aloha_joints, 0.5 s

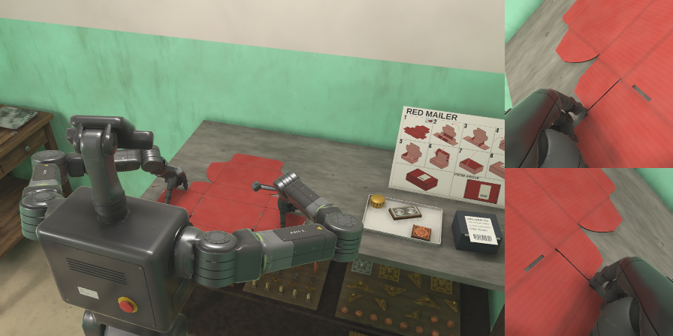R joints 73 49 -87 93 57 -56 43, 538 -235 860, -12 -2 -99, 98 16 -12, 67, tips 15 -11 123, 15 98 126, 6 44 75, -10 40 66, -22 39 60. L joints 74 42 -88 93 53 -60 50, 538 174 860, -12 2 -99, -98 18 12, 69, tips 15 11 123, 16 -103 125, 6 -44 74, -10 -40 66, -21 -39 60. Torso joints 316. Base. Camera -594 -537 1944, 75 28 -60, 33 -94 -3
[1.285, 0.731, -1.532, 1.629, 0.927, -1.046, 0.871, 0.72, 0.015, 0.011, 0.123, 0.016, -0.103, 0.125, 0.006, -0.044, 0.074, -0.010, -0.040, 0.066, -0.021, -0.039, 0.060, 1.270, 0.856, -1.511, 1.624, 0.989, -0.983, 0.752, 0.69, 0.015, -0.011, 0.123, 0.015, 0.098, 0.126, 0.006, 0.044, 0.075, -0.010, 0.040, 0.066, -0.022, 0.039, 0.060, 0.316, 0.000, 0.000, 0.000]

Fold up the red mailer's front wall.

[1.360, 0.711, -1.531, 1.609, 1.134, -0.949, 0.478, 0.72, 0.015, 0.010, 0.123, 0.016, -0.104, 0.125, 0.006, -0.044, 0.075, -0.010, -0.040, 0.066, -0.021, -0.039, 0.060, 1.284, 0.896, -1.512, 1.879, 0.754, -1.011, 0.948, 0.42, 0.015, 0.006, 0.124, 0.015, 0.076, 0.126, 0.006, 0.044, 0.075, -0.011, 0.040, 0.066, -0.022, 0.039, 0.060, 0.316, 0.000, 0.000, 0.000]
